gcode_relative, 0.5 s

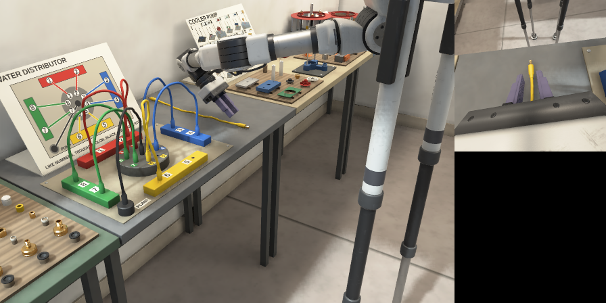R 687 76 52, -67 -24 -70, -34 94 0, 26. Base. Camera -303 1047 641, 64 -61 -47, -70 -72 -2

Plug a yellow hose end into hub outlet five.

G91 G1 X-23.2 Y-9.2 Z-31.6 A-0.3 B-0.2 C-5.4 S26.2
